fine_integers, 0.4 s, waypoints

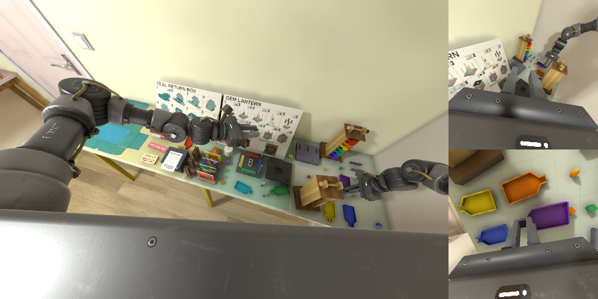R 370 -600 61, 6 21 -98, 96 -27 1, 14. L 490 -95 350, 27 -92 -28, -96 -28 1, 25. Base. Camera 119 3 797, 53 3 -85, 5 -100 0
36989,-60045,6098,-23881,-18141,-2728,1379,48984,-9489,34989,16476,-12326,12338,2457,0,0,0

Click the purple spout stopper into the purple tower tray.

36824,-59942,4006,-27763,-12315,-3118,0,48980,-9444,34936,16502,-12351,12329,2457,3,0,3
